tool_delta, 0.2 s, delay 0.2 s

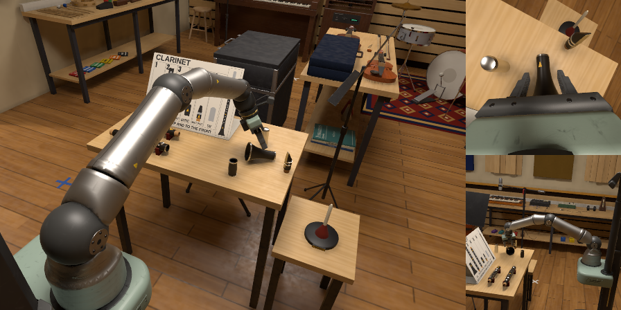R 151 648 1007, 45 89 -7, 13 -14 -98, 57. Base. Camera 1467, 4 58 81, 100 -6 0

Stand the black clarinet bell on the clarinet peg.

R500499506500500500503 B500500500
